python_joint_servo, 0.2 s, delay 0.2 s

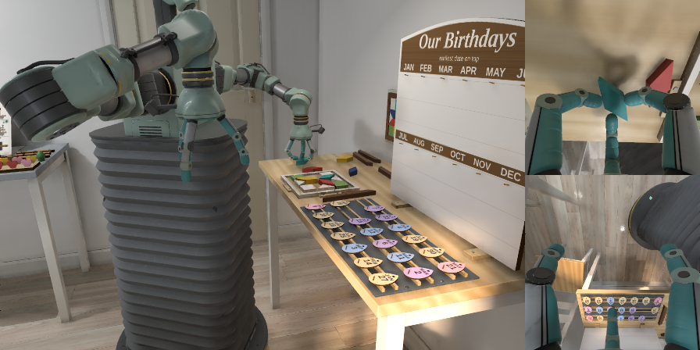R joints 99 80 -71 139 -118 136 101, 276 -352 258, 0 0 -100, 0 100 0, 142, tips 0 -82 147, 71 41 147, -71 41 147. L joints 81 89 -103 120 -126 84 -20, 313 467 35, 0 0 -100, 88 -47 0, 31, tips 0 26 133, 20 -12 132, -18 -12 132. Torso joints 315. Base. Camera 604 -1030 468, -28 91 -31, 96 28 -4
right.servo_j([1.727, 1.404, -1.234, 2.424, -2.064, 2.376, 1.762])
right.gripper.move(0.142)
right.move_thumb(0.000, -0.082, 0.147)
right.move_index(0.071, 0.041, 0.147)
right.move_middle(-0.071, 0.041, 0.147)
left.servo_j([1.422, 1.556, -1.802, 2.089, -2.197, 1.472, -0.351])
left.gripper.move(0.031)
left.move_thumb(0.000, 0.026, 0.133)
left.move_index(0.020, -0.012, 0.132)
left.move_middle(-0.018, -0.012, 0.132)
torso.move(0.315)
base.move(0.000, 0.000, 0.000)

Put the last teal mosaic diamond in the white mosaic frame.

right.servo_j([1.717, 1.407, -1.236, 2.427, -2.065, 2.363, 1.768])
left.servo_j([1.502, 1.381, -1.797, 2.213, -2.238, 1.605, -0.177])
left.gripper.move(0.016)
left.move_thumb(0.000, 0.022, 0.131)
left.move_index(0.017, -0.009, 0.130)
left.move_middle(-0.016, -0.009, 0.131)
torso.move(0.318)
